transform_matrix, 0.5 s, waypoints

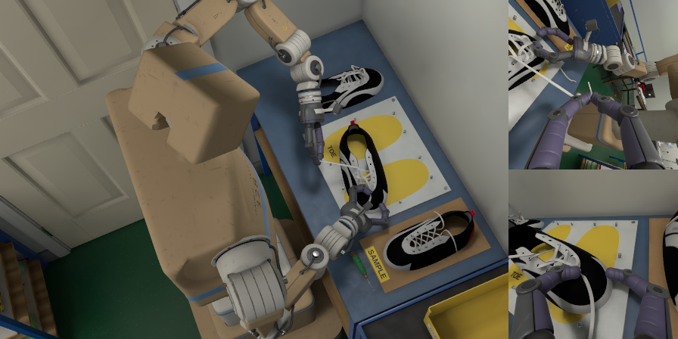R 416 -41 44, 78 42 -46, 34 -91 -25, 34, tips 0 -25 130, 0 25 131. L 291 76 178, -27 -85 -46, -52 -27 81, 0, tips 0 3 146, 0 -8 148. Base. Camera 51 -580 1660, 5 43 -90, 92 -37 -12
right matrix: 0.524 0.343 0.780 0.416 -0.034 -0.906 0.422 -0.041 0.851 -0.248 -0.463 0.044; gripper: 0.034; thumb: 0.000 -0.025 0.130; index: 0.000 0.025 0.131
left matrix: 0.812 -0.516 -0.274 0.291 -0.458 -0.272 -0.846 0.076 0.362 0.813 -0.457 0.178; gripper: 0.000; thumb: 0.000 0.003 0.146; index: 0.000 -0.008 0.148
base: 0.000 0.000 0.000

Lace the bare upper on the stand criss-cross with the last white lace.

right matrix: 0.524 0.340 0.781 0.418 -0.031 -0.909 0.416 -0.041 0.851 -0.242 -0.466 0.044; gripper: 0.033; thumb: 0.000 -0.024 0.130; index: 0.000 0.025 0.130
left matrix: 0.811 -0.518 -0.272 0.285 -0.459 -0.273 -0.845 0.077 0.364 0.810 -0.459 0.178; thumb: 0.000 -0.018 0.133; index: 0.000 0.026 0.126
